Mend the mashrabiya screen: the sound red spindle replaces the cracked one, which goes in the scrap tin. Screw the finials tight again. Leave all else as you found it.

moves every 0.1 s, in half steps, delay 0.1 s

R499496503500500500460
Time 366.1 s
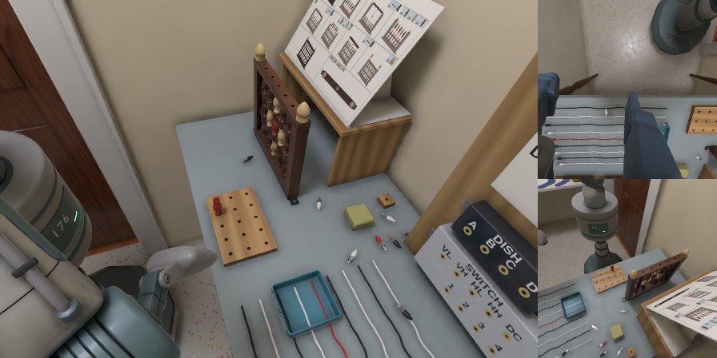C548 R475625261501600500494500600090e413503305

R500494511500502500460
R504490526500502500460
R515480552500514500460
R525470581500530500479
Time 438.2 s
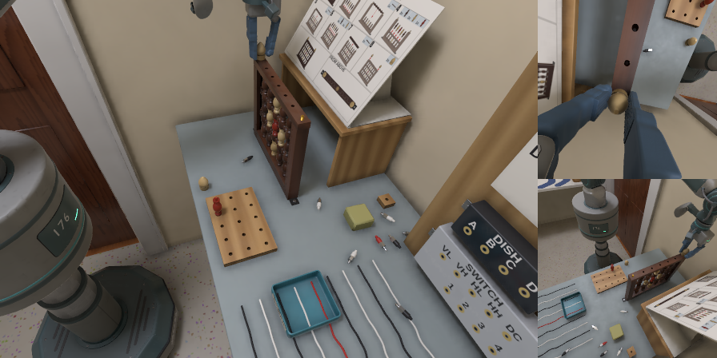C548 R494602457500600500412500452026e421518399

R507496486500390500500
R509496490500390500500
R510496492500390500500
R510496494500390500500
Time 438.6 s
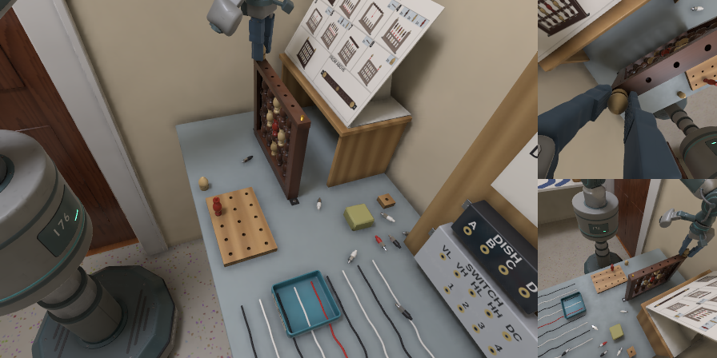C548 R496602455500600500474500403026e422519398

R511494495499394498500
R509494496499412498500
R506494498500434500500
R503494497500462500500
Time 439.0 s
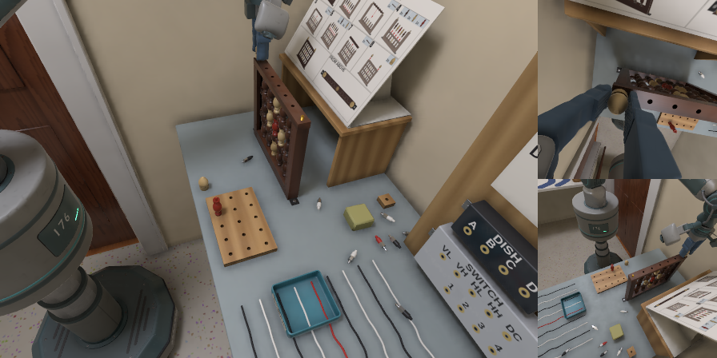C548 R498602456500600500538500407026e424521399

hold
hold
hold
R498482494
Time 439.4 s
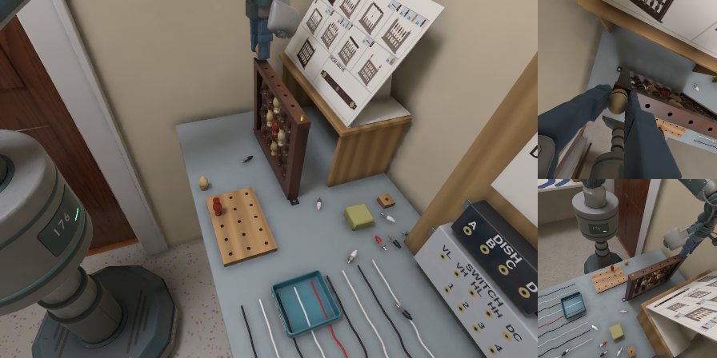C548 R499602456500600500544500410026e424522399

R493466494
R476458490501506497500
R450468488502512499500
R420486485500528500500
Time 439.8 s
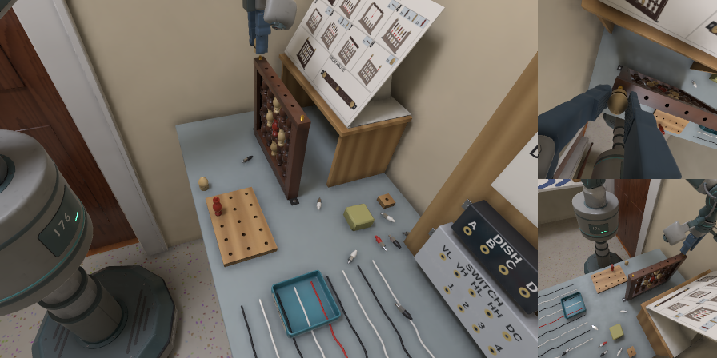C548 R494596454501600500540500408026e419514396

R404506482498546501500
R403534480498558501500
R414556480500560500500
R425576481501560502500
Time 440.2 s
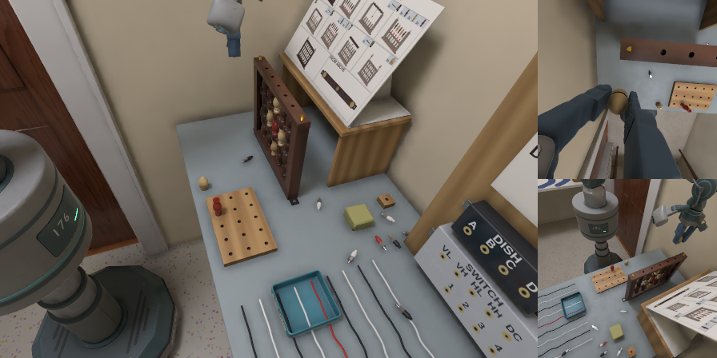C548 R475602451501600500503500400026e408502393

R431582485501562502500
R434586486498562501500
R434584486498562501500
R433584484500562500500
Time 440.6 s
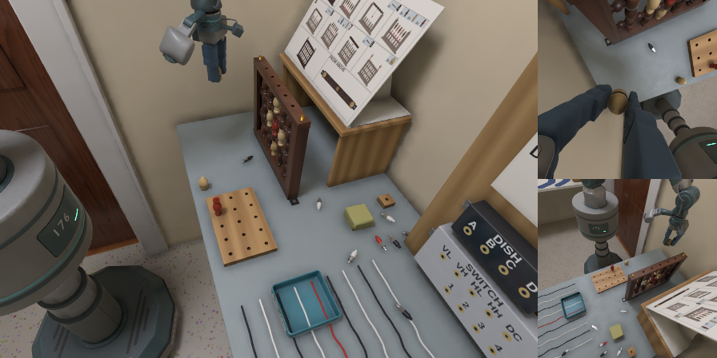C548 R462621448500600499458500409026e405501395

R435586484502562499500
R435586484500560500500
R434586486501560502500
R436586487501560502500
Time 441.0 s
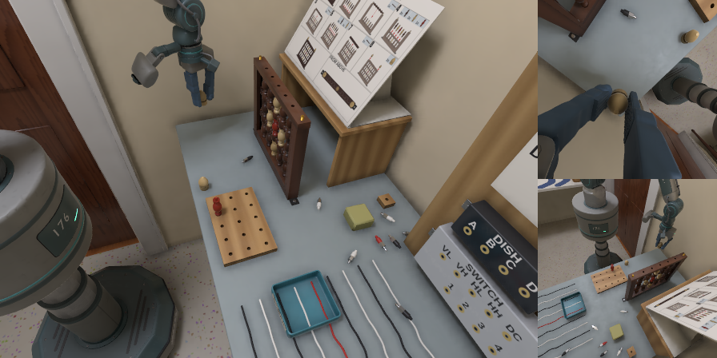C548 R448640446500600499423500436026e404504400

R440588486500558500500
R452594489502544499500
R464596491502528499500
R480590493
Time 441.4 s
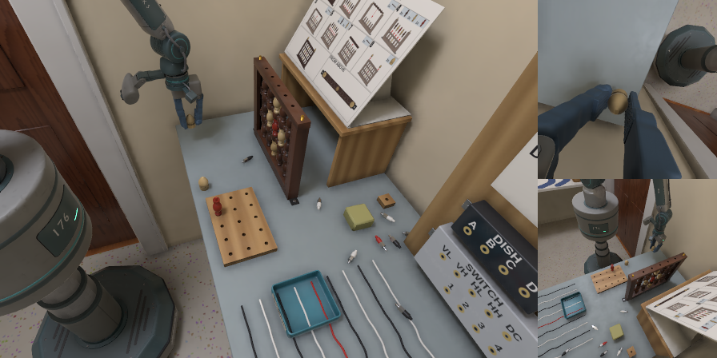C548 R438660444500600500406500465026e407513408

R492576497500504500500
R499552498
R499528498
R499508498
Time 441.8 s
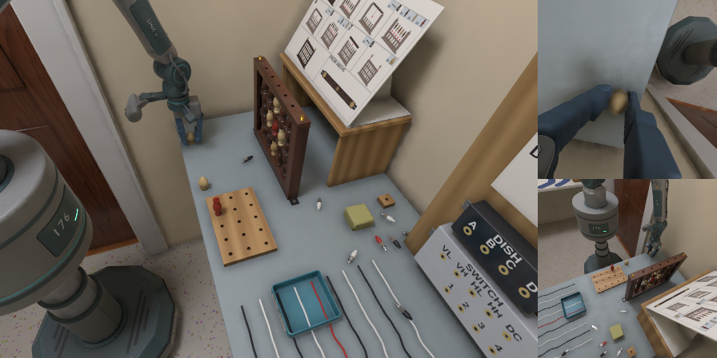C548 R438672444500600499406500467026e411522412

hold
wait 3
R497500497501500502514
R497498497
hold
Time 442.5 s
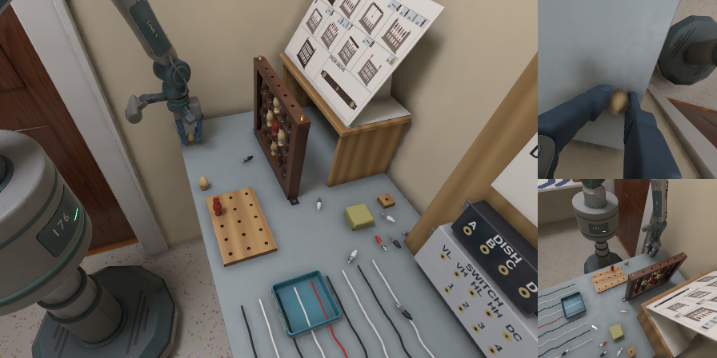C548 R438672444500600500406500467027e411522412

R497494499
R495482498
R494462496
R496432495
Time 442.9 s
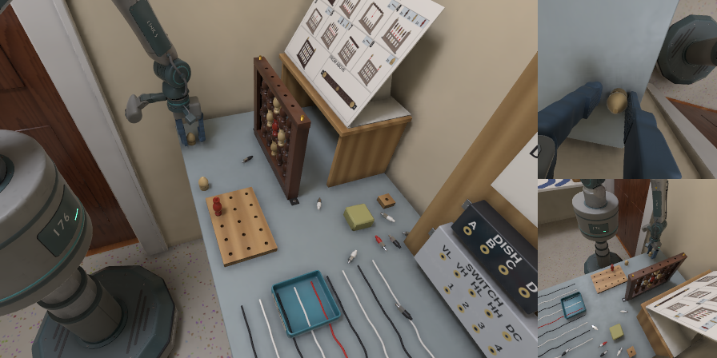C548 R437671444500600500406500467040e410519411

R503408497
R525400492
R548404485
R563410480
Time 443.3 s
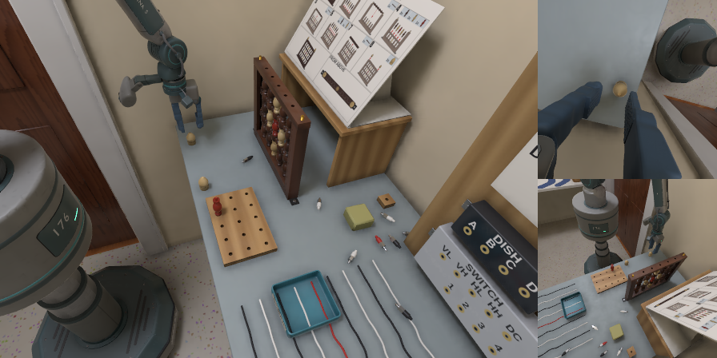C548 R440652442500600500406500467040e406507402

R570414480
R571416479
R571416479
R571416479
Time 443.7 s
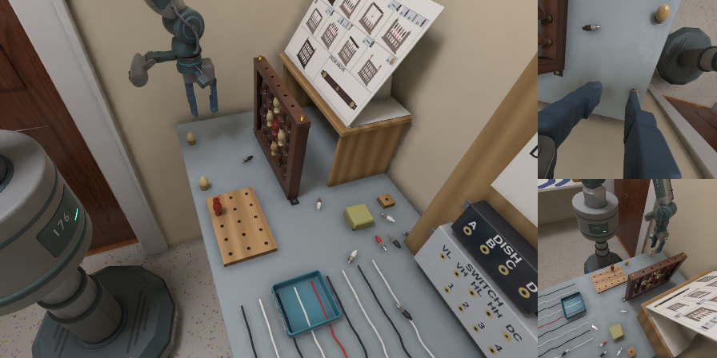C548 R455635438500600501406500467040e407501393

R571416479
R571416477
R571416477
R571416479
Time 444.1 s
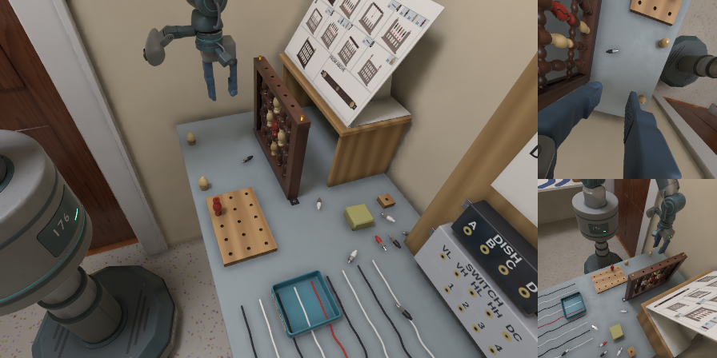C548 R470617434499600500406500466040e408498386

R571416479499500498503
R576426475
R583438470
R591460464
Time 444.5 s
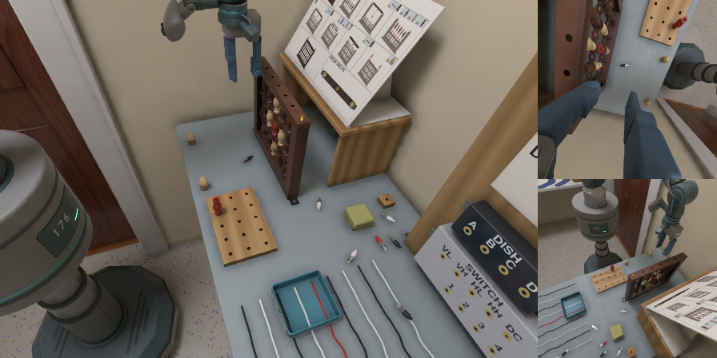C548 R486601429500600500406500466043e413500382

R591480462
R571494468
R545498479
R520498490
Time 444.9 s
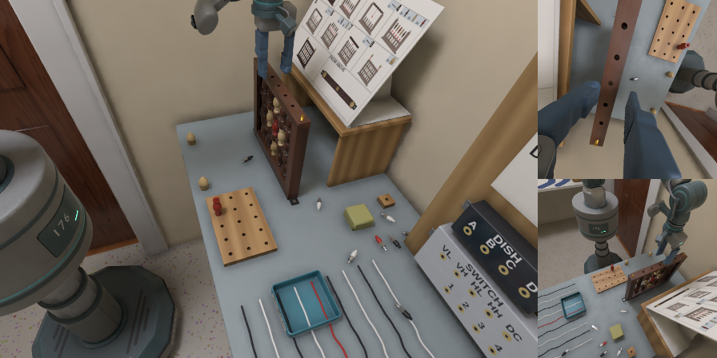C548 R503597423499600500406499466043e422507381

hold
hold
hold
hold
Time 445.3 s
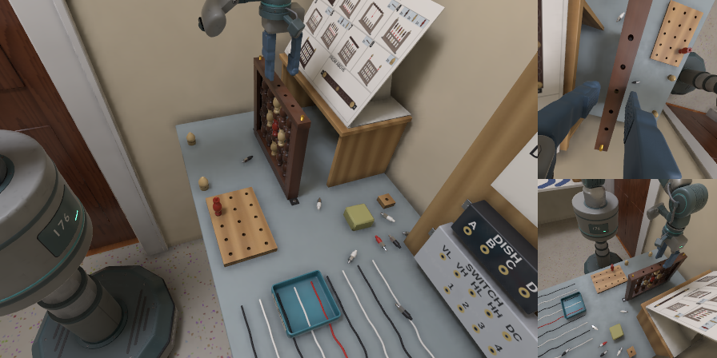C548 R505597422500600500406500466043e423508381

R499510498
R500524500
R500538500
R499544498
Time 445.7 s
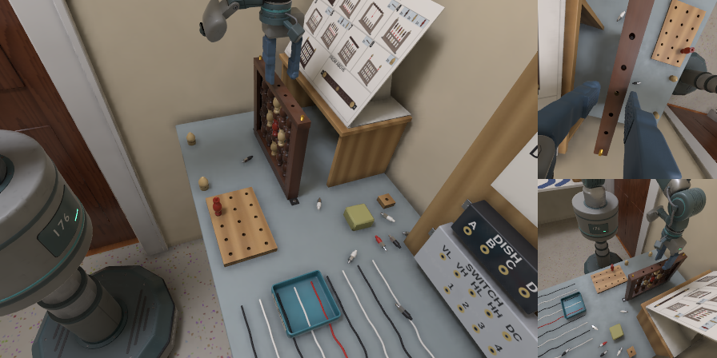C548 R505602423500600500406500467043e424509381

R501538497
R502524499
R502508499
hold
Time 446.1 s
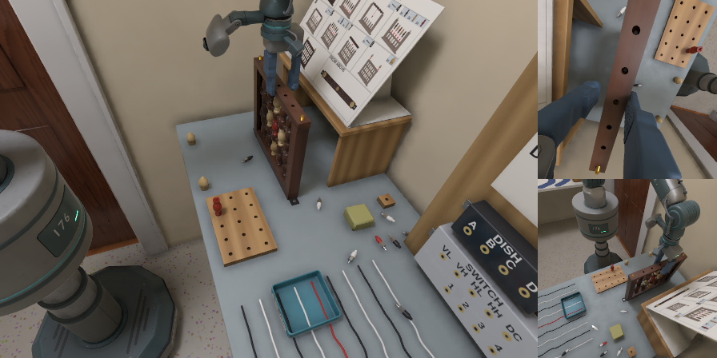C548 R506609423500600500406500466043e426512382

hold
R499496498500500500460
R499496498500500500460
R499498498500500500460
hold
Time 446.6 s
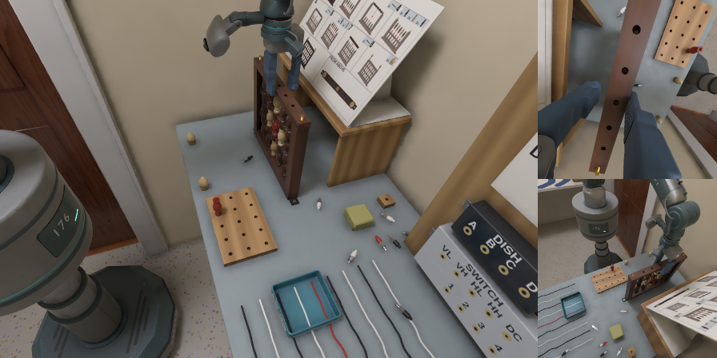C548 R506608423500600500406500466032e426512382

R497498499500500500490
R497498499502500499490
R497498499502500499490
hold
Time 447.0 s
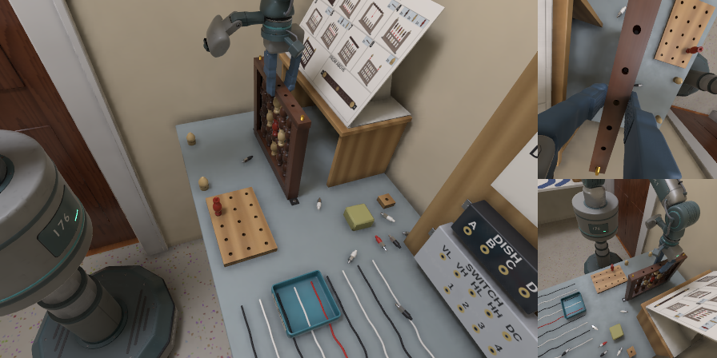C548 R506608423500600500406500466032e426512382

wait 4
R498482496
R498466496
R498444496
R492438497
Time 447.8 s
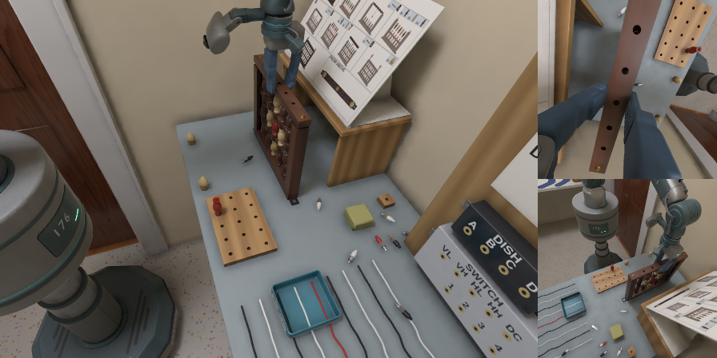C548 R506604423500600500406500466032e425510382

R470450500
R441472503
R420504510
R414530512
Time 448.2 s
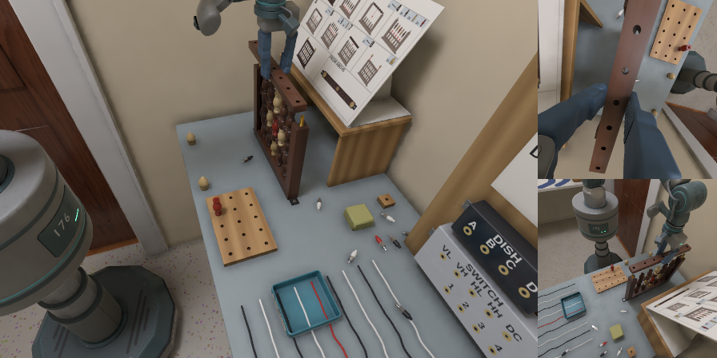C548 R498597424501600500406501466032e416501380

R427562513
R445582514
R457594516
R460596514
